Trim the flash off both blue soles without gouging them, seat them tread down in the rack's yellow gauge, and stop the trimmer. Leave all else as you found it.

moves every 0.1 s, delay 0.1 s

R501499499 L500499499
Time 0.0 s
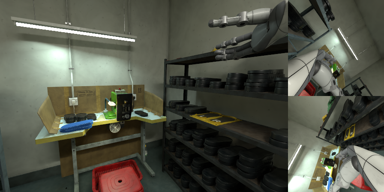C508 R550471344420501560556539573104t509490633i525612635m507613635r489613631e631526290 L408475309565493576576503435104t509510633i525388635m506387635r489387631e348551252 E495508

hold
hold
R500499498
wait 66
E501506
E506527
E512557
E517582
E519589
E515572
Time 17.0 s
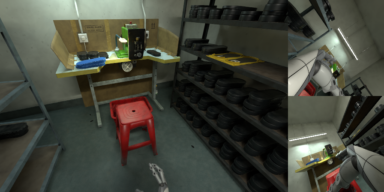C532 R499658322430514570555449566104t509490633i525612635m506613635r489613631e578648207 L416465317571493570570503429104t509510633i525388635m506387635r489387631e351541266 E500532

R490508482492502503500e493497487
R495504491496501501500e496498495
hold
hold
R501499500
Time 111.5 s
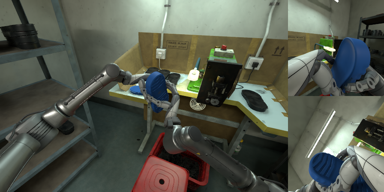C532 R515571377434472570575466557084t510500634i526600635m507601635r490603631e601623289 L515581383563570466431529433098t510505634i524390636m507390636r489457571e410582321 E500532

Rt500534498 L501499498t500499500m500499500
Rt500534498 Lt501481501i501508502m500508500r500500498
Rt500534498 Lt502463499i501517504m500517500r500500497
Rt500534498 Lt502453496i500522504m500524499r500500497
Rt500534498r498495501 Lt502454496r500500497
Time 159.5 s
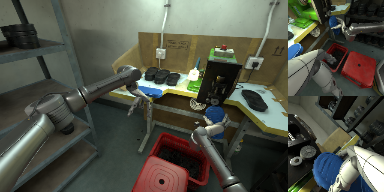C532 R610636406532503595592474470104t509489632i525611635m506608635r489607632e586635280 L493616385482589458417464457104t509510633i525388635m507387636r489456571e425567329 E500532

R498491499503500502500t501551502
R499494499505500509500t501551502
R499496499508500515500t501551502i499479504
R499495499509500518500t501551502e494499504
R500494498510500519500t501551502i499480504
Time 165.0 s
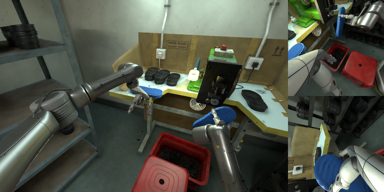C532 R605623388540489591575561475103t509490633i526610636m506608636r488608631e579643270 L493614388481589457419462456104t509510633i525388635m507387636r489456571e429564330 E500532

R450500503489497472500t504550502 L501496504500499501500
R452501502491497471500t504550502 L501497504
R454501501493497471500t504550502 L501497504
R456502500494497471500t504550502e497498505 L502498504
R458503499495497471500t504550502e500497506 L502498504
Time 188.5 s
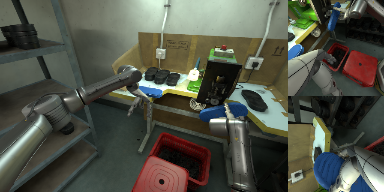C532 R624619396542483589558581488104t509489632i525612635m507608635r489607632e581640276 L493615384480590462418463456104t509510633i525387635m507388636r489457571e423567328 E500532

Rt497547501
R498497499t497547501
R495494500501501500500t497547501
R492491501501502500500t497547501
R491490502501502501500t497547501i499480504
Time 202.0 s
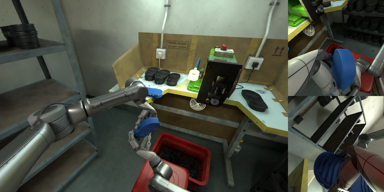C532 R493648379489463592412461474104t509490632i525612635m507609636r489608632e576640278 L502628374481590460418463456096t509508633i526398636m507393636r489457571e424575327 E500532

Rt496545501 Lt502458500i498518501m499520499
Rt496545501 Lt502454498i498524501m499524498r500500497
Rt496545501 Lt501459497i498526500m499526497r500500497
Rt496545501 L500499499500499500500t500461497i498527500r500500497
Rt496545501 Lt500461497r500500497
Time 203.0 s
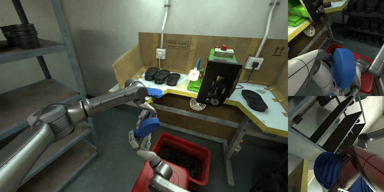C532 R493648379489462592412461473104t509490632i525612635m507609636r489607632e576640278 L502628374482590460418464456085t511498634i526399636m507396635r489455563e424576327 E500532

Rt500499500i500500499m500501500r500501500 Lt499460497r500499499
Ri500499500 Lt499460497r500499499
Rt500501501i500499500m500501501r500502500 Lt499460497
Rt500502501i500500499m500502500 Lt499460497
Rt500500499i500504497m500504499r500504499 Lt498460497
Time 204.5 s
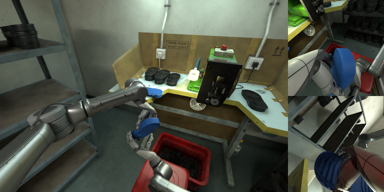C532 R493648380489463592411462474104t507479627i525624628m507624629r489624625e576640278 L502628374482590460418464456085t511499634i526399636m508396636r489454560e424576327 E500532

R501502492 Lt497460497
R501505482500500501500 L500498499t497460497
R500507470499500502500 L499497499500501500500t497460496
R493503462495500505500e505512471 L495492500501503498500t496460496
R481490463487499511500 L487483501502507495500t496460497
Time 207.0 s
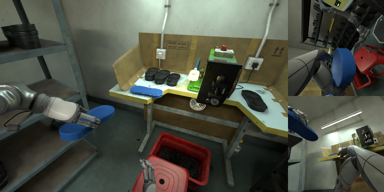C532 R490660327442528576546434560104t508479627i525623628m507624629r489624625e574651217 L440589344527580554405512530085t510499634i527400636m508397636r489454560e350569262 E500532

R509505470490498518500 L485488491509502501500t494459496
R506503480493499513500 L490492494506501501500t494460496
R503502488496499508500 L495495496503501500500t494460496
L498497498t494460496
Lt494460497
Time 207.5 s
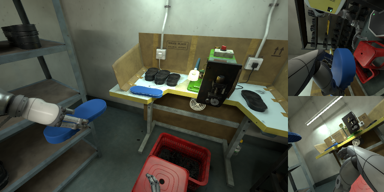C532 R494662314432521570560461570104t508479627i525623628m507624629r489624625e579648206 L433584340529571564407506535085t510499634i527400636m508397636r489454560e347566251 E500532

Lt494460497
Lt494459497
Lt494459496
Lt494459496
R502500499 L502499499t494459496
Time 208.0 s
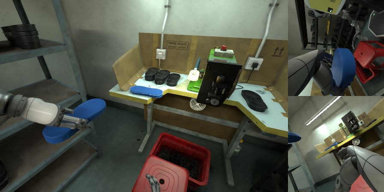C532 R493662313432521570560462570104t508479627i525623628m507624629r489624625e579648206 L433584340529571564407506535085t510499634i527400636m508397636r489454560e347566251 E500532

Lt493459496
R502500500 Lt493459496
Lt493459496
Lt493459496
Lt493459496
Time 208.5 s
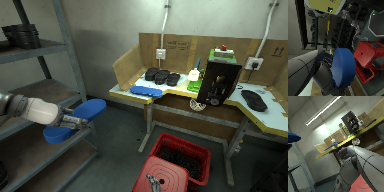C532 R494663313432521570560462570104t508479627i525623628m507624629r489624625e580648206 L433584340529571564407506535085t510499634i527400636m508397636r489454560e347566251 E500532

Lt493459496
Lt493459496 B500500497
Lt493459496 B500500492
Lt493459496 B500500485
Lt493459496 B500500477
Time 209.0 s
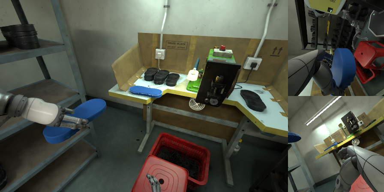C532 R494663313432521570560461570104t508479627i525623628m507624629r489624625e580648206 L433584340529571564407506535085t510499634i527400636m508397636r489454560e347566251 E500532

Lt493459496 B500500469
Lt493459496 B500500463
Lt492459496 B500500456
Lt492459496m500523497 B500500450
Lt492459496 B500500444
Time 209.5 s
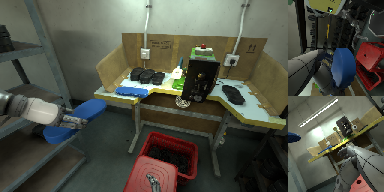C532 R494663313432521570560461570104t508479627i525623628m507624629r489624625e580648206 L433584340529571564407506535085t510499634i527400636m508397636r489454560e347566251 E500532

Lt492459496 B500500439
Lt492459496 B500500433
Lt492459496 B500500428
Lt492459496i498523499 B500500424
Lt492459496 B500500421
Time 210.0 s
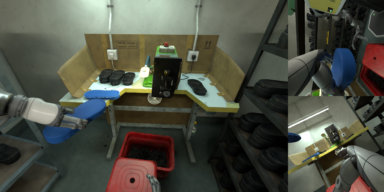C532 R494663313432521570560461570104t508479627i525623628m507624629r489624625e580648206 L433584340529571564407506535085t510499634i527400636m509397636r489454560e347566251 E500532

Lt492459496 B500500418
Lt492459497i498523500 B500500415
L501498499501500500500t492459496 B500500413
Lt492459496 B500500412
Lt492459496 B500500411
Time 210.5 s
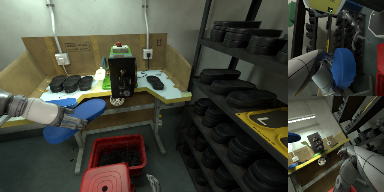C532 R494663313432521570560462570104t508479627i525623628m507624629r489624625e580648206 L433584340529571564407506535085t510499634i528400636m509397636r489454560e347566251 E500532

Lt492459497 B500500411
Lt492459497 B500500412
Lt492459497 B500500413
Lt493459497 B500500415
Lt493459496 B500500417
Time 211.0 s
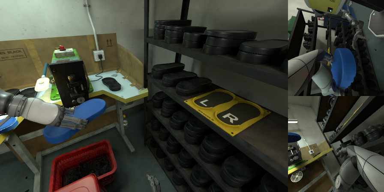C532 R494663313432521570560462570104t508479627i525623628m507624629r489624625e580648206 L433584340529571564407506535085t510499634i528400636m509397636r489454560e347566251 E500532

Lt493459496 B500500420
Lt493459497 B500500423
Lt493459497 B500500428
Lt493459497 B500500433
Lt493459497 B500500438
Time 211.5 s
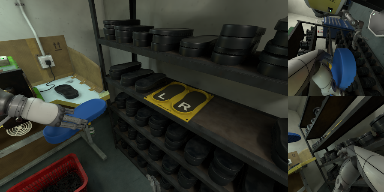C532 R494663313432521570560462570104t508479627i525623628m507624629r489624625e580648206 L433584340529571564407506535085t510499634i528400636m509397636r489454560e347566251 E500532

Lt493459497 B500500443
Lt493459497i497523500 B500500449
Lt493459497 B500500455
Lt493459497 B500500462
Lt493459497 B500500469
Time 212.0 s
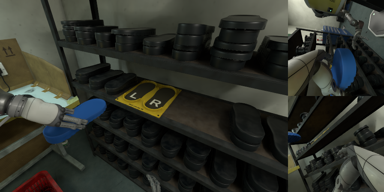C532 R494663313432521570560462570104t508479627i525623628m507624629r489624625e580648206 L433584340529571564407506535085t510499634i528400636m509397636r489454560e347566251 E500532

Lt493459497 B500500476
Lt493459497 B500500483
Lt493459497 B500500490
Lt494459497
Lt494459497
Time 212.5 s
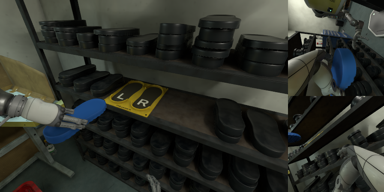C532 R494663313432521570560462570104t508479627i525623628m507624629r489624625e580648206 L433584340529571564407506535085t510499634i527400636m509397636r489454560e347566251 E500532

Lt494459497
Lt494460497
Lt494460497
Lt494460497m498523498
Lt494460497
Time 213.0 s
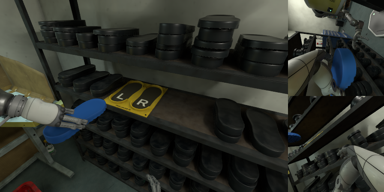C532 R494663313432521570560462570104t508479627i525623628m507624629r489624625e580648206 L433584340529571564407506535085t510499634i527400636m509397636r489454560e347566251 E500532

Lt494460497
Lt494459497
Lt494460497
Lt494460497
Lt494460497
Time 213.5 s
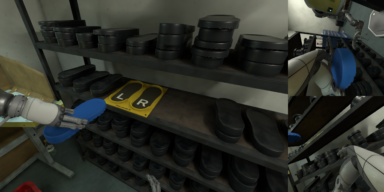C532 R494663313432521570560462570104t508479627i525623628m507624629r489624625e580648206 L433584340529571564407506535085t510499634i527400636m508397636r489454560e347566251 E500532

Lt494460497
Lt494460497
Lt494460497
Lt494460497
Lt494460497
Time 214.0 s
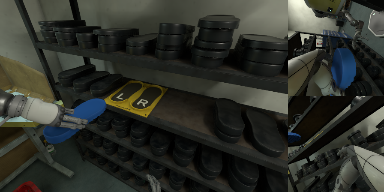C532 R494663313432521570560461570104t508479627i525623628m507624629r489624625e580648206 L433584340529571564407506535085t510499634i527400636m508397636r489454560e347566251 E500532

Lt494460497
Lt494460497
Lt494460497
Lt493460497
Lt493460497
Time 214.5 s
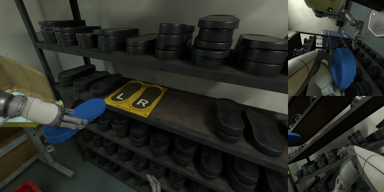C532 R494663313432521570560461570104t508479627i525623628m507624629r489624625e580648206 L433584340529571564407506535085t510499634i527400636m508397636r489454560e347566251 E500532

Lt493460497
Lt493460497
Lt493460497
Lt493460497
Lt493460497
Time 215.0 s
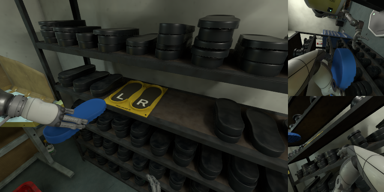C532 R494663313432521570560461570104t508479627i525623628m507624629r489624625e580648206 L433584340529571564407506535085t510499634i527400636m508397636r489454560e347566251 E500532

Lt493460497
Lt493460497
Lt493460497
L503499500t493460497
L507499503t493460497
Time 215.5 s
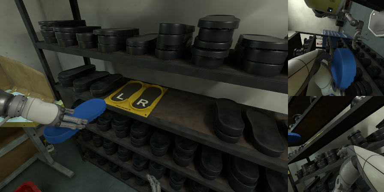C532 R494663313432521570560461570104t508479627i525623628m507624629r489624625e580648206 L433584340529571564407506535085t510499634i527400636m508397636r489454560e347566251 E500532

L515499508t493460497
L526500516501500499500t493460497
L537501523t493460497
L546501529501500499500t493460497
L553501533502501498500t493460497
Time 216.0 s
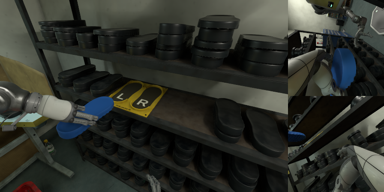C532 R494663313432521570560461570104t508479627i525623628m507624629r489624625e580648206 L443585347529571564407506535085t510499634i527400636m508397636r489454560e350570263 E500532

L556502534t493460497
L555502534502500498500t493460497
L555501534502500498500t493460497
L555501534t493460497
L555502534502501498500t493460497
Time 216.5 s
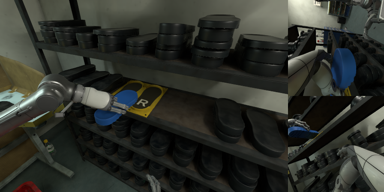C532 R494663313432521570560462570104t508479627i525623628m507624629r489624625e579648205 L470586365531569565407508536085t510499634i527400636m508397636r489454560e368581292 E500532

L553502537t493460497
L547502542t493460497
L540502545t493460497
L531502545t493460497
L523501539t493460497m500523498
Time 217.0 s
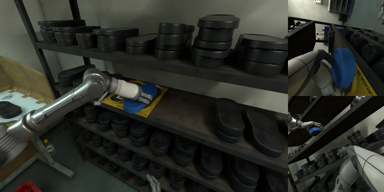C532 R494663313432521570560462570104t508479627i525623628m507624629r489624625e579648205 L495588386533568565408509537085t510499634i527400636m508397636r489454560e392583313 E500532

L515500527t493460496
L508499515t493460496
L503499506t493460496
Lt493460497
L500499500501499499500t493460497
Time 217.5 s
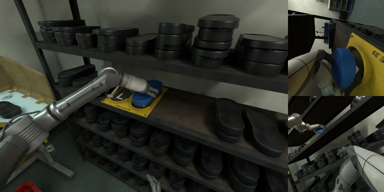C532 R494663313432521570560462570104t508479627i525623628m507624629r489624625e579648205 L502589399533568566408509537085t510499634i527400636m509397636r489454560e404581319 E500532

Lt493460497
Lt493460497
L500498498t493460497
Lt493460497
Lt493460497
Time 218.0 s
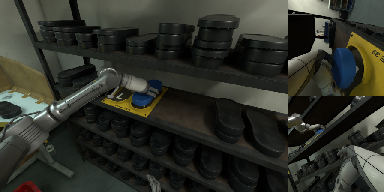C532 R494663313432521570560462570104t508479627i525623628m507624629r489624625e579648205 L502589399533567566407510537085t510499634i527400636m509397636r489454560e404582319 E500532

Lt493460497
Lt493460497
Lt493460497
Lt493460497
Lt493460497
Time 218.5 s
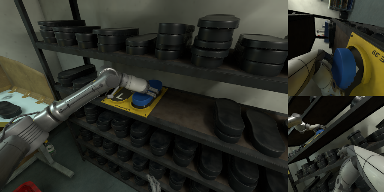C532 R494663313432521570560462570104t508479627i525623628m507624629r489624625e579648205 L502589399533567566407510537085t510499634i527400636m509397636r489454560e404582319 E500532

Lt493460497
L500500499t493460497
L499501498t493460497
L499503498t494460497
L499503498t494460497
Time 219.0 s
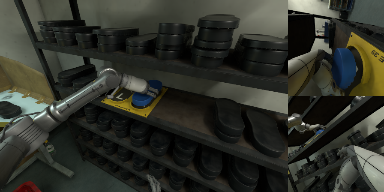C532 R494663313432521570560462570104t508479627i525623628m507624629r489624625e579648205 L502590399533567566407510537085t510499634i527400636m509397636r489454560e403582319 E500532

L500504498500501500500t494460497m498523498
L500505498t494460497
L499505498t494460497
L499504497t494460497
L499503498498500501500t494460497
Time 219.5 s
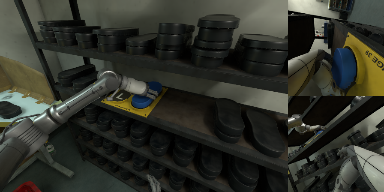C532 R494663313432521570560462570104t508479627i525623628m507624629r489624625e579648205 L501593399534567566408510537085t510499634i527400636m508397636r489454560e403584318 E500532

L500503498497500502500t494460497
L501503499497500502500t494460497
L501503499t494460497
L500502499t494460497
Lt494460497
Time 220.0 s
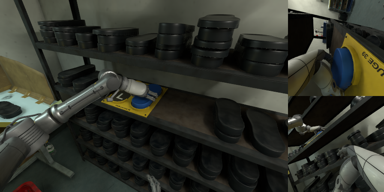C532 R494663313432521570560462570104t508479627i525623628m507624629r489624625e579648205 L501595398532570563408509537085t510499634i527400636m508397636r489454560e404583319 E500532

Lt494460497
Lt494460497
Lt494460497
Lt494460497
Lt494460497
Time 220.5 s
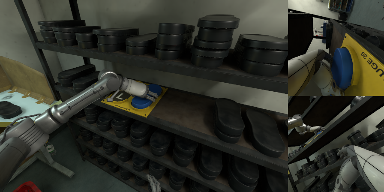C532 R494663313432521570560462570104t508479627i525623628m507624629r489624625e579648205 L501595398532570563408509537085t510499634i527400636m508397636r489454560e404584319 E500532

Lt494460497
Lt494460497
Lt494460497
Lt494460497
Lt494460497
